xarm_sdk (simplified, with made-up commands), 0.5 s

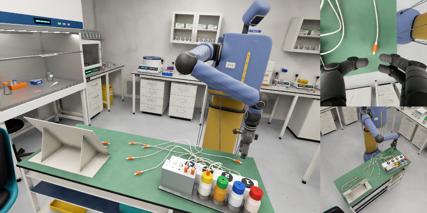R 556 128 77, -3 3 -100, -100 9 3, 24, tips 0 -24 158, 15 22 160, -15 23 160. Base. Camera 1560 -59 718, -86 -32 -38, -38 92 6
arm.set_servo_cartesian([556.5, 128.1, 76.6, 178.1, 1.8, -95.3])
arm.set_gripper_position(133)
arm.move_thumb(0.0, -24.0, 158.5)
arm.move_index(15.2, 22.2, 160.2)
arm.move_middle(-15.2, 22.6, 159.8)
base.move(0.0, 0.0, 0.0)

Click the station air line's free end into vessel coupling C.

arm.set_servo_cartesian([553.2, 132.5, 70.6, 179.6, 0.2, -92.8])
arm.set_gripper_position(135)
arm.move_thumb(0.0, -24.6, 158.3)
arm.move_index(15.2, 22.1, 160.3)
arm.move_middle(-15.2, 22.5, 159.9)
base.move(0.0, 0.1, 0.0)
